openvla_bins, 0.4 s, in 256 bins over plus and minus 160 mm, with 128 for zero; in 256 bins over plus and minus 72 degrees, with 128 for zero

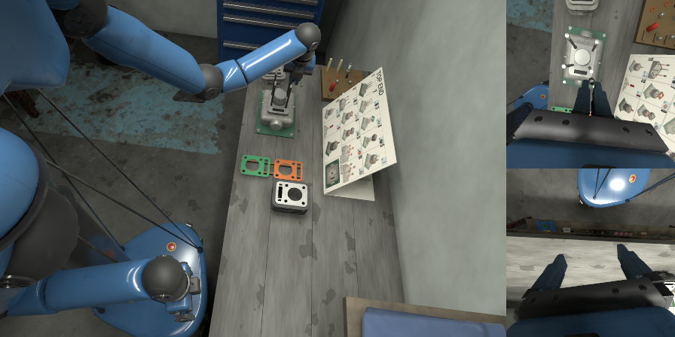R -163 315 793, 2 50 87, -14 -86 50, 94. L 144 -313 1126, -5 28 96, 99 13 1, 10. Base. Camera 1046, 8 -51 -86

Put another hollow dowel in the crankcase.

128 128 128 128 128 128 255 128 125 139 128 128 128 0 128 128 128
